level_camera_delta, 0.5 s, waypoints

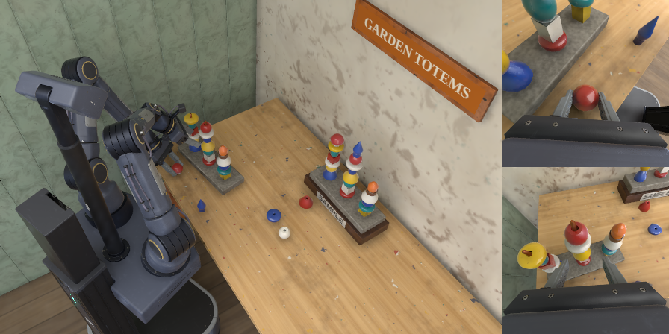R -215 1223 1179, 58 76 28, 43 0 -90, 64. L -301 1407 1185, 59 77 -23, -35 0 -94, 46. Base. Camera 1428, 0 76 65, 100 0 0

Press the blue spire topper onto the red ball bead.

R490587358498552508493 L502486500500500500490 B500500500
